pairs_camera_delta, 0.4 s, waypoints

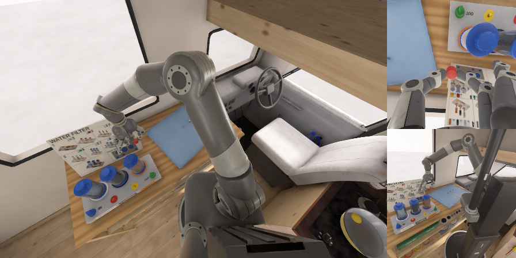R -342 62 748, 0 54 84, -81 49 -32, 21, tips 0 -23 175, 30 99 175, 0 21 177, -30 95 176. Base. Camera 897, 0 -55 -84

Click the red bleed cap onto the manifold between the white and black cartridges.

position x=-58 y=+96 z=-99 rotation rx=-0.4 ry=+0.7 rz=+0.9 grip=-15 thumb thumb_x=+0 thumb_y=+12 thumb_z=-4 index index_x=+0 index_y=+0 index_z=+0 middle middle_x=+0 middle_y=-19 middle_z=-8 ring ring_x=+0 ring_y=+0 ring_z=+0 | base forward=+0 left=+0 turn_left=+0.0
